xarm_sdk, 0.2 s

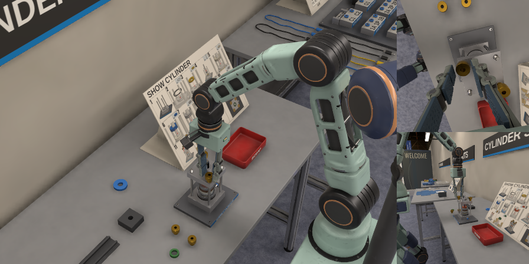R 428 -36 184, 0 0 -100, 100 -3 0, 31. Camera -104 858 1289, 40 -62 -67, -85 -53 -1
arm.set_servo_cartesian([427.7, -35.9, 183.9, -179.9, 0.0, 88.4])
arm.set_gripper_position(193)

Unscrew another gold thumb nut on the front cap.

arm.set_servo_cartesian([427.9, -36.1, 184.3, -179.9, 0.0, 61.0])
